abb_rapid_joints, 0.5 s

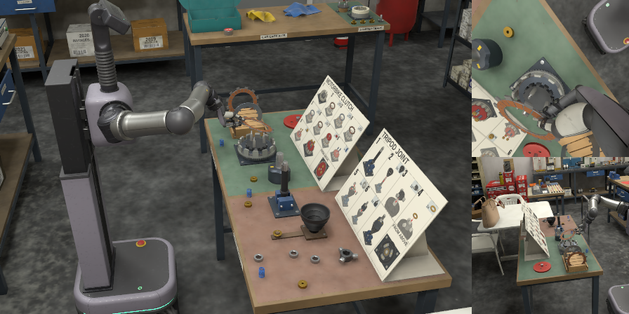R joints 110 38 79 117 -113 -75 -97, 534 -39 150, 96 3 -27, -27 2 -96, 0, tips 12 31 105, 19 41 105, 6 43 105, -8 36 46. Torso joints 665. Base. Camera 283 -1896 1123, 10 85 -52, 99 -13 -2
MoveAbsJ [109.9,38.1,78.8,117.1,-112.7,-75.4,-97.1], vmax, fine, tool0;
g_MoveTo 0.0;
Set_thumb [12.1,31.4,104.5];
Set_index [19.2,41.5,105.2];
Set_middle [5.6,43.5,104.8];
Set_ring [-8.4,36.2,46.4];
Set_torso [665.2];
Set_base [0.0,0.0,0.0];

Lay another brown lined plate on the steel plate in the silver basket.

MoveAbsJ [109.3,38.4,77.5,117.9,-114.9,-75.3,-97.3], vmax, fine, tool0;
Set_thumb [15.1,47.4,98.5];
Set_index [18.7,37.0,102.4];
Set_middle [4.5,38.3,102.2];
Set_ring [-8.4,36.3,46.3];
